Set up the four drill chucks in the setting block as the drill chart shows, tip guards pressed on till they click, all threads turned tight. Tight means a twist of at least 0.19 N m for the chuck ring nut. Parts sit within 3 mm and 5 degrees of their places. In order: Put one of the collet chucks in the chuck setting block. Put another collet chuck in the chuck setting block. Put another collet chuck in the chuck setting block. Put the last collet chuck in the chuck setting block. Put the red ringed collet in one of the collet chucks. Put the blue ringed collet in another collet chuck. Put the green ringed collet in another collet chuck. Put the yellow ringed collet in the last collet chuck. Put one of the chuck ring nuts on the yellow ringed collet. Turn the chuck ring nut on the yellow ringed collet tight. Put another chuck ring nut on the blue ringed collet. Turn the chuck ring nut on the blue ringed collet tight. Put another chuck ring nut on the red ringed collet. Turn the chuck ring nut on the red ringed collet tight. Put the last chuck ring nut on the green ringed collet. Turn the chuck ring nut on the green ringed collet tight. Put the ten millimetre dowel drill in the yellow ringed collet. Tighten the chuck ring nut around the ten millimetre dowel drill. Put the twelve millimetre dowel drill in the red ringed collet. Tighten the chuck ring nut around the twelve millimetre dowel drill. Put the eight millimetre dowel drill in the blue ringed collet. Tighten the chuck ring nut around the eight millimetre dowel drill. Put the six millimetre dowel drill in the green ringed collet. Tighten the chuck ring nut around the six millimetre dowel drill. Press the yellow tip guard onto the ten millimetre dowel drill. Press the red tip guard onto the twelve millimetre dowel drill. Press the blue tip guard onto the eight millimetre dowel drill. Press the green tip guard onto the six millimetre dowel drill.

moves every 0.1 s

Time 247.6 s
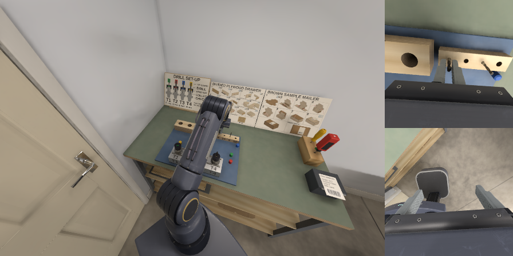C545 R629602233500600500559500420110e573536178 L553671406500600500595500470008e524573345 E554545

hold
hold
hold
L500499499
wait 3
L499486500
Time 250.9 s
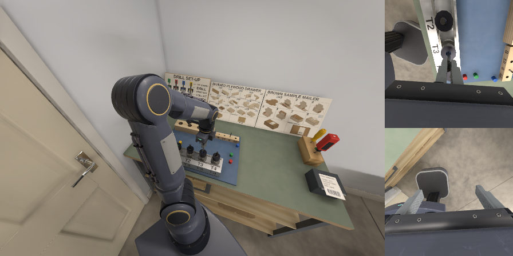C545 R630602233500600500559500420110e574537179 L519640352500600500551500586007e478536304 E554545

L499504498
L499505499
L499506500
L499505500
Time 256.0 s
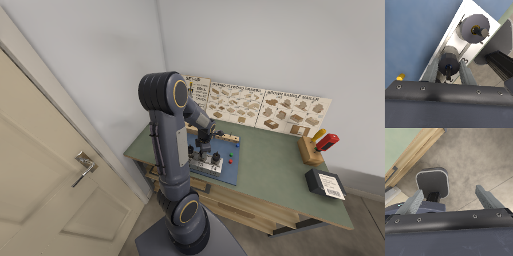C545 R630602233500600500559500420110e574537179 L519658353500600500514500401042e487538315 E554545

hold
L500501500500503500510
L500501500501502500509
hold
hold
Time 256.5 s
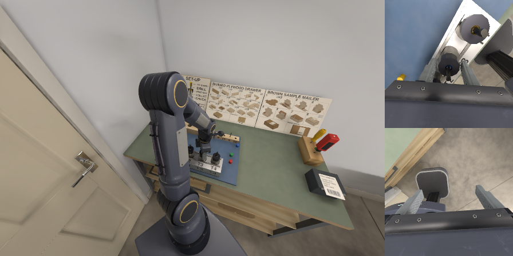C545 R630602233500600500559500420110e574537179 L519658353500600500513500401051e487538315 E554545

L499500499500502500500
L499499499
L499497499
L499484500
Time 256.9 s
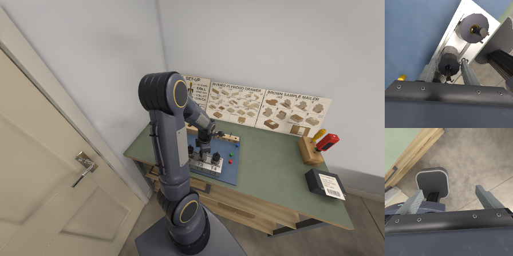C545 R630602233500600500559500420110e574537179 L519658352500600500511500401051e487538314 E554545

L499469500
L500455500500499499500
L503450502500498500500
L513460511500492500500
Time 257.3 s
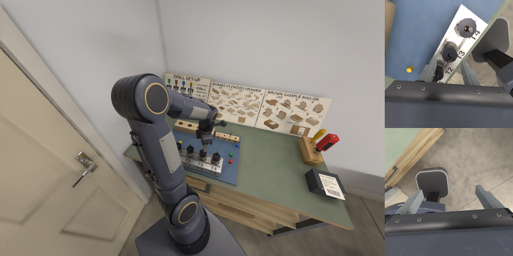C545 R630602233500600500559500420110e574537179 L520641353500600500513500401051e477536306 E554545

L523479521500485500469
L529497526499482500500
L531508528500481500500
L531513528500480500500
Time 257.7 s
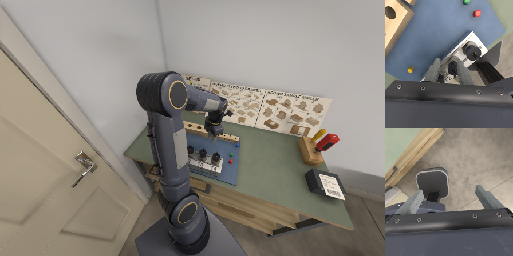C545 R630602233500600500559500420110e574537179 L532638364500600500539500408028e487538313 E554545

L531513528500480500500
L531512528501480500500
L530512528501481499500
L531513528501480499500
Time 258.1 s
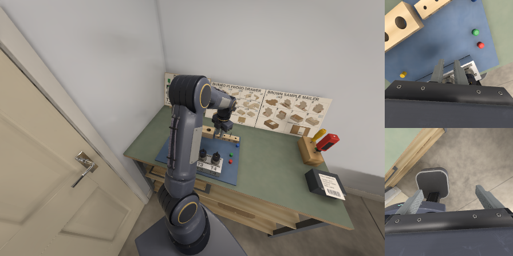C545 R630602233500600500559500420110e573536178 L545644376500600500563500423020e502543323 E554545

L531513528500480500500
L532513528500480500500
L530512528501481499500
L530513528501481499500
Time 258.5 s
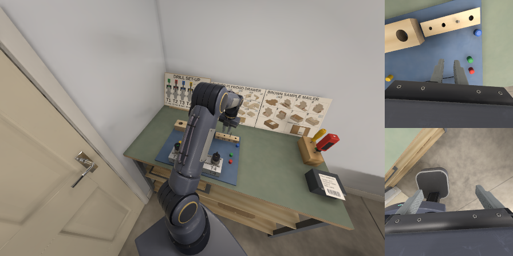C545 R629602233500600500559500420110e573536178 L559649388500600500583500444020e516553331 E554545

L530513528501481500500
L530513527500481500500
L527514525501483499500
L517516516501489499500
